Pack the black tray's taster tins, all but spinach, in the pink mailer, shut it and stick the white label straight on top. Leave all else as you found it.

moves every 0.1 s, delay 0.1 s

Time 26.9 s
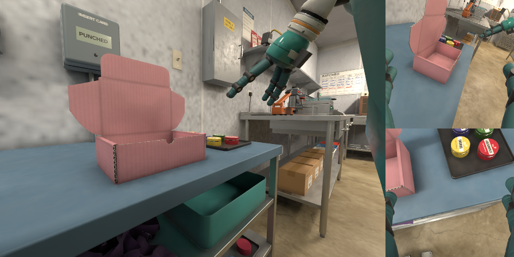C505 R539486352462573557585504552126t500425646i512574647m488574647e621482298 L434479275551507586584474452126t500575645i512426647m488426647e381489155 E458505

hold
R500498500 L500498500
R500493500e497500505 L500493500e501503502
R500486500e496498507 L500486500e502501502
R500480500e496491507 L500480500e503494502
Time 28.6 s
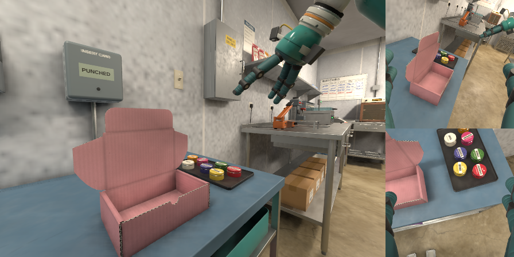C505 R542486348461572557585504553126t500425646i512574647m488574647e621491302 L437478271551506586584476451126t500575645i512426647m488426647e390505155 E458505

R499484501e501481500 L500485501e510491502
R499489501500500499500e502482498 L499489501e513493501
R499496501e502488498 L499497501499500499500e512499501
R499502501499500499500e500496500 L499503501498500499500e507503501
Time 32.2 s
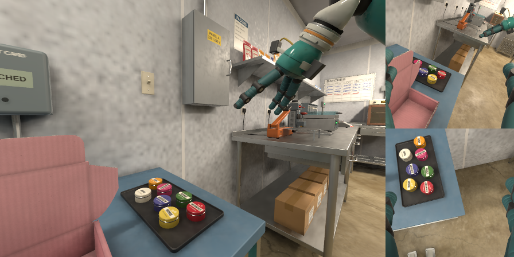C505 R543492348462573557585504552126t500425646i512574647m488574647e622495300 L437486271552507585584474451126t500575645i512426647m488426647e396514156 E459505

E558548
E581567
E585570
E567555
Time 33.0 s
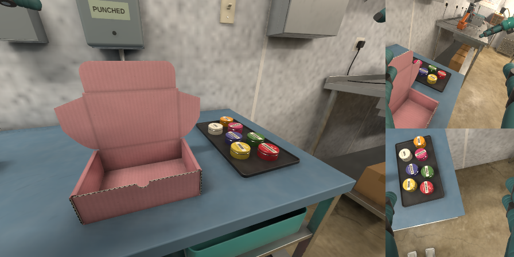C525 R588485319489573567599504513126t500425646i512574647m488574647e641488243 L460478293582507556556474421126t500575645i512426647m488426647e375507205 E483525

hold
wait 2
R495507506499498500500t500508500i500492500m500492500 L496507503499498502500t500492500i500509500m500509500
R490516513498497499500t500512500i500488500m500488500 L492515507498496504500t500488500i500512500m500512500
R483526521497495498500t500511500i500489500m500489500 L487524511497494507500t500489500i500511500m500511500
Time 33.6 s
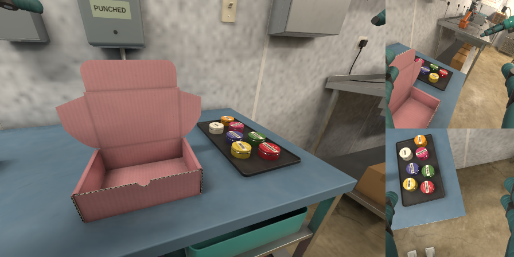C525 R585490323488575565599503516113t500434646i512564647m488564647e641487244 L458483295580512559560475424113t500566646i512436647m488436647e374506204 E483525

R477534527496493498500t500509499i500490499m500490499 L482531514495492509500t500491500i500511500m500511500
R471541528495491498500t500507500i500489500m500489500 L475539516494490512500t500493500i500511500m500511500
R468545526495491498500t500506500i500489500m500489500 L471544517494489514500t500494500i500511500m500511500
R469544520495491498500t500506500i500495500m500495500e492471527 L471542514494489513500t500494500i500504500m500504500
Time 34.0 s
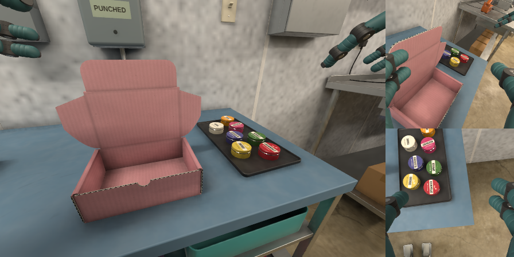C525 R574506333483579559597501526094t500442646i512553647m488553647e639479253 L449498301568528567573481434094t500558646i512447647m488447647e372502200 E483525

R472540515495492498500t500507500i500496500m500496500e491481527 L473537511494489512500t500494500i500504500m500504500
R473539512496493498500t500507500i500497500m500497500e487515529 L472535509494489512500t500493500i500504500m500504500
R469546511496492499500t500503501i500494500m500494500e481542530 L468538509494489513500t500498500i500506500m500506500
R468550510496491499500t500498500i500499500m500499500e479546526 L467536508494489513500t500502500i500501500m500501500
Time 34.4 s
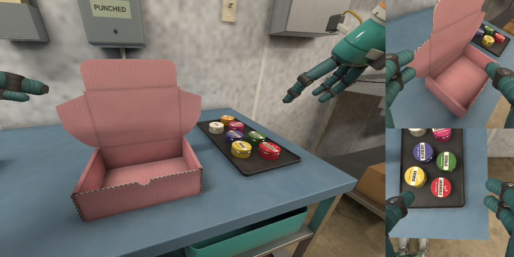C525 R559528340479584549592500539082t500449646i512548647m488548647e633482266 L433517306548548574586492450082t500552646i512452647m488452647e371500198 E483525

R477550508497494499500t500501500i500499500m500499500 L471531505494490511500t500498500i500501500m500501500
R487544507498497499500t500514499i500490500m500490500 L477524503496492509500t500490500i500507500m500507500
R494529506t500502500i500500499m500500499 L484515502498495506500t500498500i500500499m500500499
R498518503t500500499i500502500m500502500 L491510501498497503500t500499500i500499500m500499500
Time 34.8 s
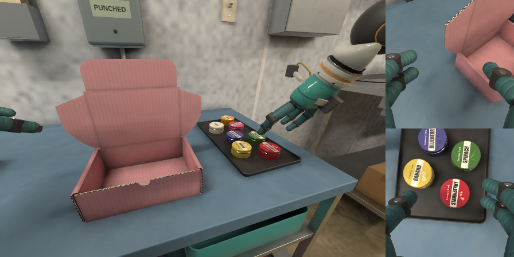C525 R554543342478586546590500543070t500456646i512543647m488543647e627496271 L425526307535556575591499458074t500547646i512456647m488456647e371500197 E483525

R499508501 Lt500502499
R500502500 Li500498500m500498500
Rt500499500
hold
R501503501t500507501i500494500m500494500
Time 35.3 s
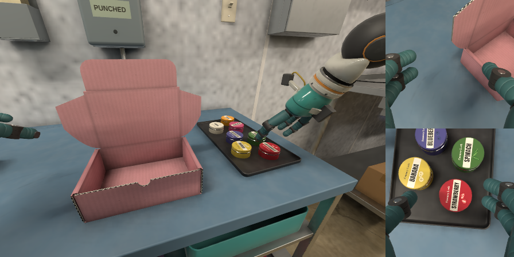C525 R554545343478586546590500543080t500451645i512548647m488548647e626497271 L424527307533557575591500460079t500549645i512452647m488452647e371501197 E483525

R503510502t500512500i500489500m500489500
R505517503i500489500m500489500
R504523503t500509500i500488500m500488500
R502524502t500501500i500499500m500499500
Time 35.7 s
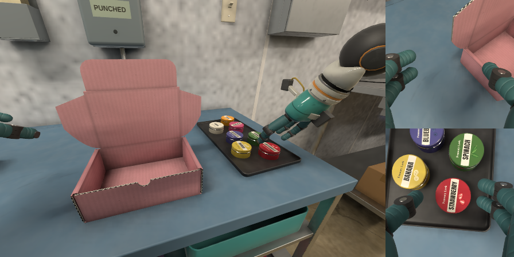C525 R555551344478586546590500543060t500462645i512538647m488538647e626500269 L424527307533557575591500460079t500549645i512452647m488452647e371501197 E483525

R501520501t500505499i500496499m500496499 L499500501
R500512500t500505500i500495500m500495500
R500505499i500495500m500495500 L500500500
Rt500501500i500499500m500499500
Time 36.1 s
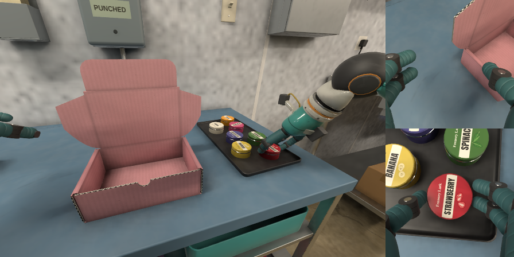C525 R556558344478586546590500543049t500467646i512532647m488533647e625503268 L424527307533557575591500460079t500549645i512452647m488452647e371501197 E483525

Rt500505499i500497499m500497499
Rt500510497i500494498m500493498
Rt500513497i500491498m500490498
R500496500
R500486500t500513497i500490498m500489498
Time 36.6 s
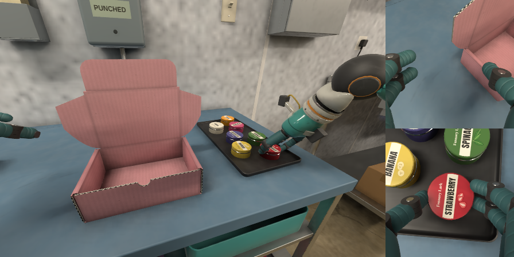C525 R556558344478586546590500543047t500468645i512531646m488532646e625502268 L424527307533557575591500460079t500549645i512452647m488452647e371501197 E483525

R497473500
R491463498500499500500
R479462495500497500500
R465474491500494500500
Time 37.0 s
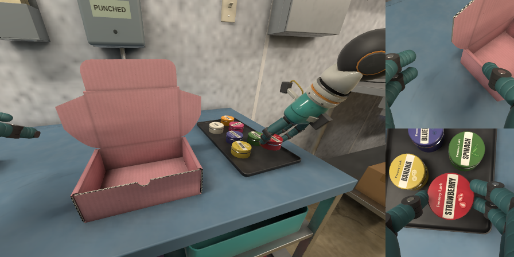C525 R553545343478586546590500544046t500468645i512531646m488532646e625497273 L424527307533557575591500460079t500549645i512452647m488452647e371501197 E483525

R455487489500492500500
R451494488500492500500
R449496487500492500500
R449497487500492500500
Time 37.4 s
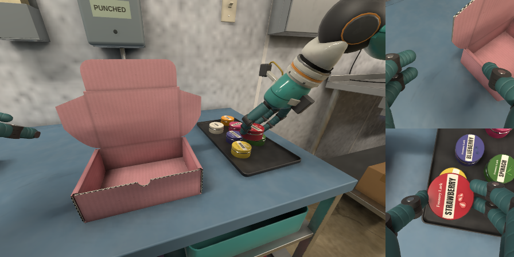C525 R533540338473586543584500554046t500468645i512531646m488532646e614502283 L424527307533557575591500460079t500549645i512452647m488452647e371501197 E483525

R449496487500492500500
R450496486500492500500e461514520
R451497486500492501500e460513517
R451498486500492501500e459510516
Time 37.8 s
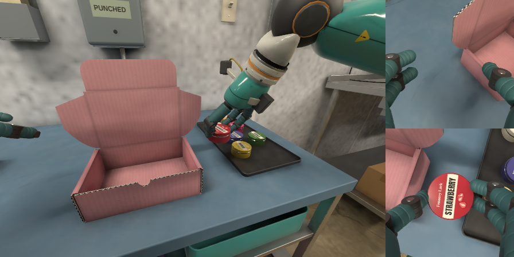C525 R510538332467586540577500563046t500468645i512531646m488532646e597509292 L424527307533557575591500460079t500549645i512452647m488452647e371501197 E483525

R450499485500492500500
R450499485500492500500
R450499485500492500500
R450499485500492500500
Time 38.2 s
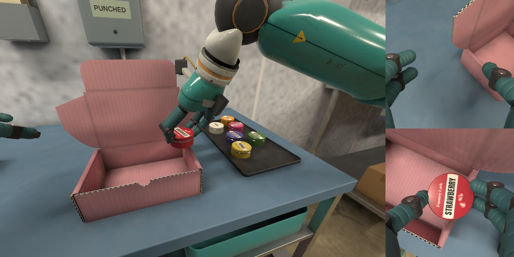C525 R488538325463586535569500572046t500468645i512531646m488532646e578511298 L424527307533557575591500460079t500549645i512452647m488452647e371501197 E483525

R452500486500492501500
R454502486500492501500e460503502
R461503488500493500500
R473503491500495500500
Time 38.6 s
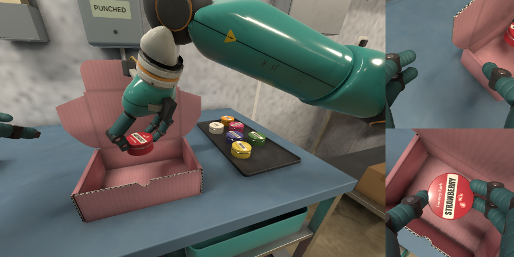C525 R467538319459586530560500580046t500468645i512531646m488532646e560511300 L424527307533557575591500460079t500549645i512452647m488452647e371501197 E483525

R484503495
R494502498500499501500
R499500500
hold
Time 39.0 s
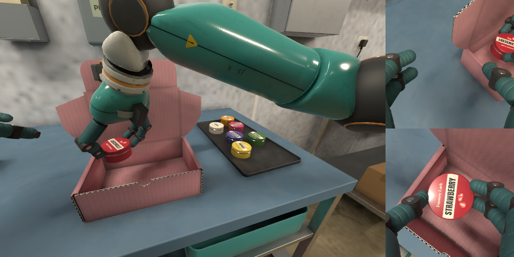C525 R461539317458586529557500582046t500468645i512531646m488532646e557511300 L424527307533557575591500460079t500549645i512452647m488452647e371501197 E483525

hold
R498509501
R497518502
R498526501
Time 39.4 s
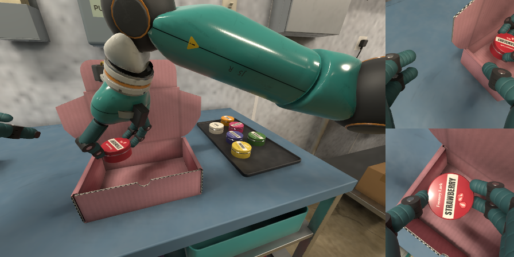C525 R460543318457586529557500582046t500468645i512531646m488532646e557513299 L424527307533557575591500460079t500549645i512452647m488452647e371501197 E483525

R498531501
R499529500
R500523500
R500515500
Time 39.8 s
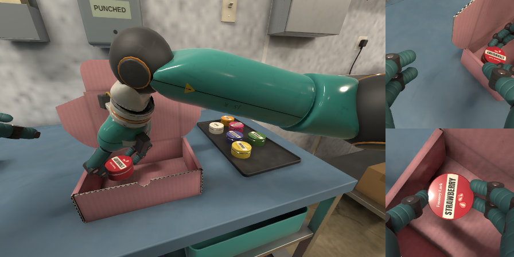C525 R460554318458586529557500582046t500468645i512531646m488532646e558517296 L424527307533557575591500460079t500549645i512452647m488452647e371501197 E483525

R500510500
R500505500
hold
hold
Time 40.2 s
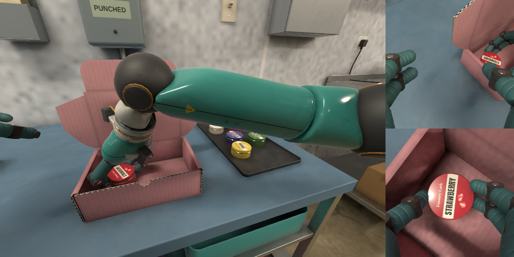C525 R460558318457586529557500582046t500468645i512531646m488532646e558518295 L424527307533557575591500460079t500549645i512452647m488452647e371501197 E483525

R500501500t500510498i500493499m500492499
Rt500503500i500498500m500497500
R500500500t500499500i500501500m500501500
R500497500t500498500i500502500m500502500
R500488500t500497500i500503500m500503500e498498501
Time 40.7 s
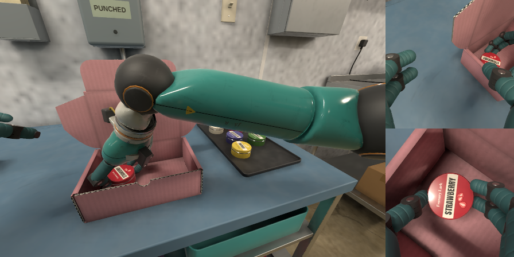C525 R460558318457586529557500582049t500467645i512532646m488533647e558518295 L424527307533557575591500460079t500549645i512452647m488452647e371501197 E483525

R500477500t500496500i500504500m500504500
R500466500t500488500i500512500m500512500
R504460501500501499500t500487500i500513500m500513500
R517465502500504499500t500489500i500511500m500510500
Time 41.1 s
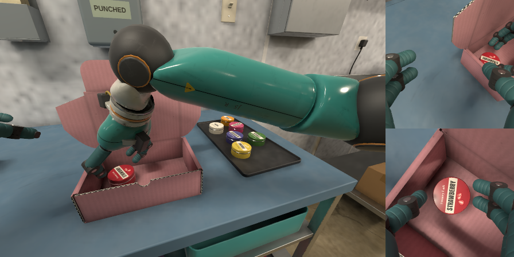C525 R460544318458586530557500582069t500457645i512542647m488543647e557513299 L424527307533557575591500460079t500549645i512452647m488452647e371501197 E483525

R531476504500507500500
R543489505500510500500e532502498
R549497505500512500500e537506494
R551500506500512500500e541504492
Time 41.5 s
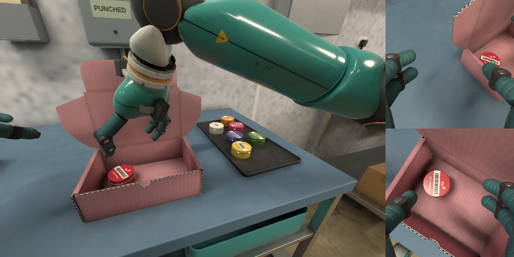C525 R475538320461586534567500575079t500451645i512547646m488547647e570513299 L424527307533557575591500459079t500549645i512452647m488452647e371501197 E483525

R550501507500512499500e541501490
R550501507500512499500e540499488
R550502507499512500500e541498487
R550502510499512500500e541497485
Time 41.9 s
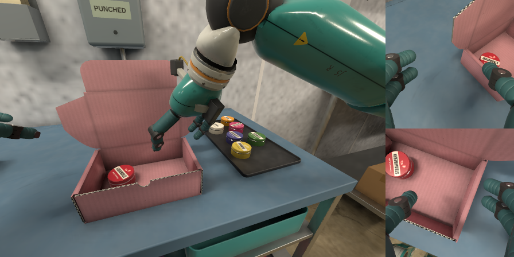C525 R498538323468586541579500561079t500451645i512548646m488547647e589513293 L424527307533557575591500459079t500549645i512452647m488452647e371501197 E483525

R548502514500512499500
R544503521500512499500
R541504528500512500500
R538505533500512500500
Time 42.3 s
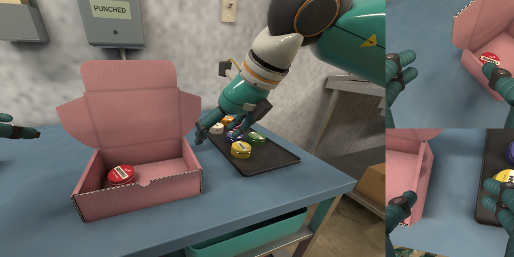C525 R518539330476586546589500546079t500451645i512548646m488547647e603509287 L424527307533557575591500459079t500549645i512452647m488452647e371501197 E483525

R536507533500512500500
R529511528500512500500
R521515522500511500500
R512517513501508499500
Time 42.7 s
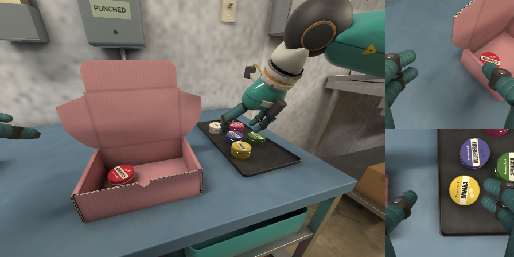C525 R533543344485586549596501529079t500451645i512548646m488548647e608508284 L424527307533557575591500460079t500549645i512452647m488452647e371501197 E483525

R505514504501505499500
R501508500
hold
hold
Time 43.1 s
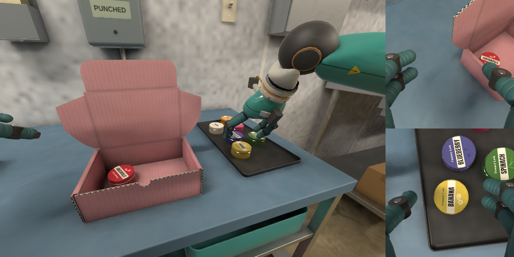C525 R535548346488586550597500523079t500451645i512548646m488548647e608509283 L424527307533557575591500460079t500549645i512452647m488452647e371501197 E483525

hold
R500507500t500510500i500491500m500492500
R501514500t500513500i500488500m500488500
R501519500t500512500i500488500m500488500
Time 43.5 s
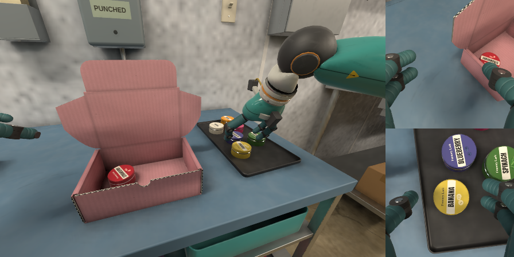C525 R535551346488586550597500523066t500458645i512542646m488542647e608511283 L424527307533557575591500460079t500549645i512452647m488452647e371501197 E483525

R501520500t500511500i500488500m500488500e499511493
R501517500t500502500i500498500m500498500
R500511499t500507499i500494499m500495499
R500505500t500501500i500499500m500499500
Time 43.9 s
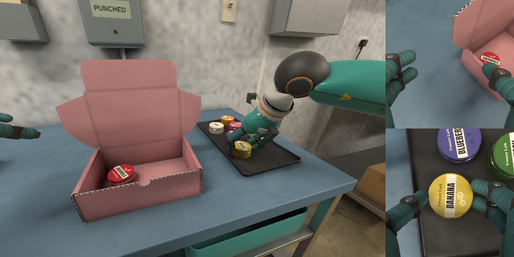C525 R536558346488586550597500523050t500466645i512533646m488534647e608514280 L424527307533557575591500460079t500549645i512452647m488452647e371501197 E483525

Rt500506499i500495499m500495499
Rt500510498i500492499m500491499
R500501500t500514497i500490498m500489498
Rt500513497
R500499500t500513497i500490498m500489498
R500490500t500513497
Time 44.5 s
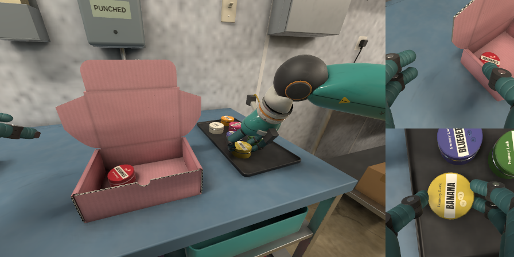C525 R536558346489586550597500523046t500468645i512532646m488532646e608514280 L424527307533557575591500460079t500549645i512452647m488452647e371501197 E483525

R499478500
R494466497
R486461493
R473469487500501500500
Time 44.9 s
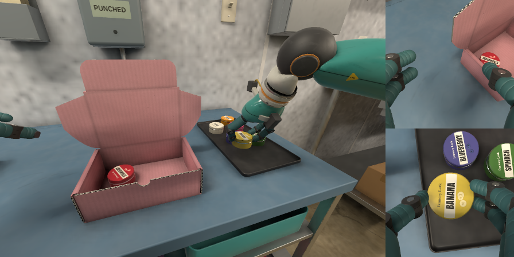C525 R531543344488585551597500523046t500468645i512531646m488532646e606510285 L424527307533557575591500460079t500549645i512452647m488452647e371501197 E483525

R462480481500502500500
R456489478500502500500e463504521
R454493478e462493525
R454495479499501500500e462483527
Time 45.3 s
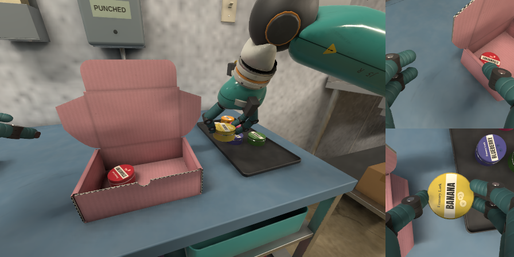C525 R515539335490585551598500520046t500468645i512531646m488532646e592509294 L424527307533557575591500460079t500549645i512452647m488452647e371501197 E483525

R453496481499502500500e458478528
R452498485e454475525
R451500487500502500500e453474522
R453500489e453472518
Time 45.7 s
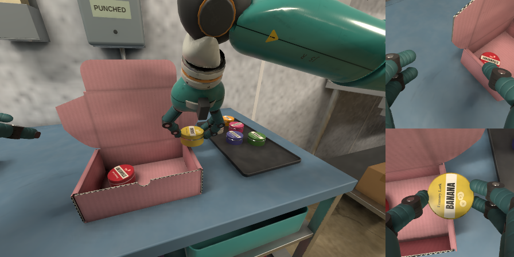C525 R493538328491585551598500517046t500468645i512531646m488532646e572499305 L424527307533557575591500460079t500549645i512452647m488452647e371501197 E483525

R459503491499501500500e458480511
R471503494499501500500e469492504
R482504496
R492503498
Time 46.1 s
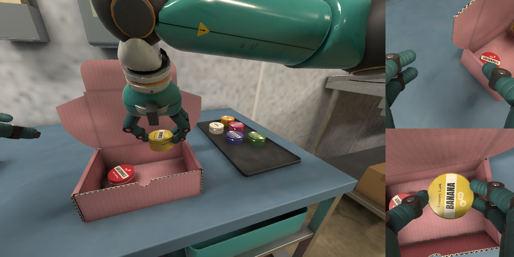C525 R480539325492586551599499516046t500468645i512531646m488532646e558494308 L424527307533557575591500460079t500549645i512452647m488452647e371501197 E483525

R497500500
hold
hold
R498508505
R496517509
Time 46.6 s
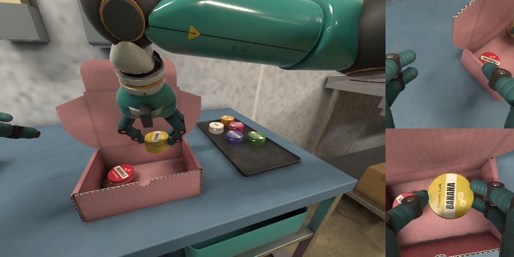C525 R479540325492586551599500516046t500468645i512531646m488532646e557495308 L424527307533557575591500460079t500549645i512452647m488452647e371501197 E483525

R497526508
R498530506
R499529503
R499524501
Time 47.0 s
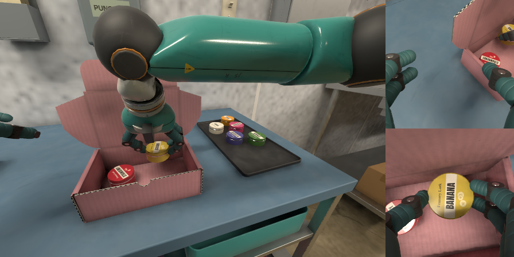C525 R478551329492586551599500516046t500468645i512531646m488532646e556500306 L424527307533557575591500460079t500549645i512452647m488452647e371501197 E483525

R500516500
R500510499
R500506499
hold
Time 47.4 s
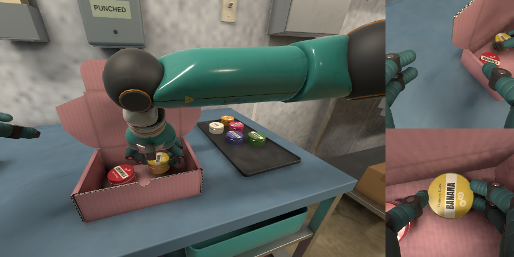C525 R478558329492586551599500516046t500468645i512531646m488532646e556502305 L424527307533557575591500460079t500549645i512452647m488452647e371501197 E483525

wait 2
R500500500t500507498i500495499m500495499
Rt500501500i500499500m500499500
Rt500498500i500502500m500502500
R500497500t500497500i500503500m500503500
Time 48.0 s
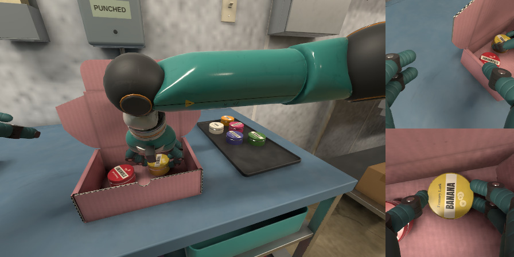C525 R477558329492586551599500516048t500467645i512532646m488533646e556502305 L424527307533557575591500460079t500549645i512452647m488452647e371501197 E483525

R500489500t500497500i500504500m500504500
R500478500t500492500i500508500m500508500
R500467500t500486500i500513500m500513500
R503461501i500512500
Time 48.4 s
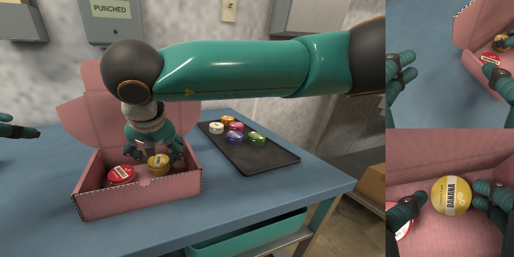C525 R478551329492586551599500516060t500461645i512538646m488538646e557498306 L424527307533557575591500460079t500549645i512452647m488452647e371501197 E483525

R516466501500498500500
R531475501500496500500
R543487501499495499500
R549497503499494499500
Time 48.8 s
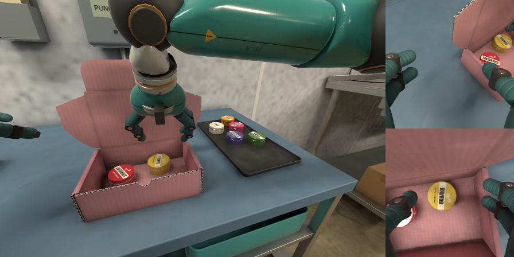C525 R487538329490586551598500520079t500451645i512547646m488547646e570491308 L424527307533557575591500459079t500549645i512452647m488452647e371501197 E483525

R550502506499493500500
R548502511499493500500
R543503522499493499500
R537503533499493500500
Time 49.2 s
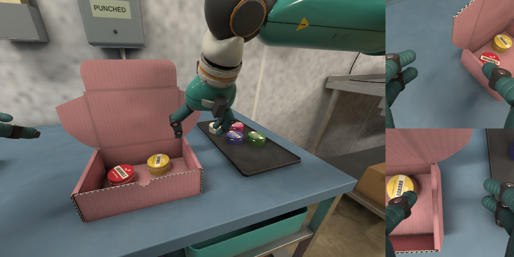C525 R508538333485586548595500530079t500451645i512548646m488547646e594486303 L424527307533557575591500459079t500549645i512452647m488452647e371501197 E483525

R531502539499493500500
R528501542499493500500
R526501543499493500500
R526502544499493499500
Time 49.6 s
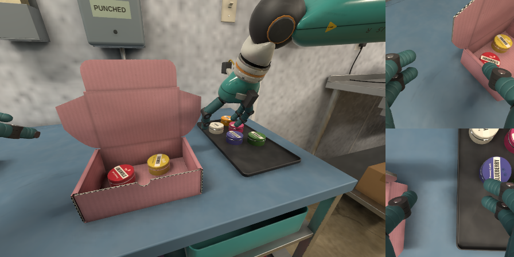C525 R522539350480587545592500540079t500451645i512548646m488547646e604481299 L424527307533557575591500460079t500549645i512452647m488452647e371501197 E483525

R526501545500493499500
R525501545500493500500
R526502544500493500500
R524504542500493500500
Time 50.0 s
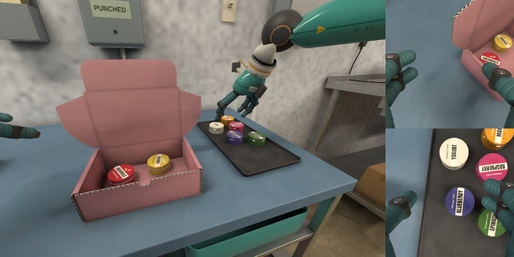C525 R533540370476588541587500550079t500451645i512548646m488547646e604480299 L424527307533557575591500460079t500549645i512452647m488452647e371501197 E483525

R521509538500493500500
R517514531500493500500
R511516519500494499500
R505515508
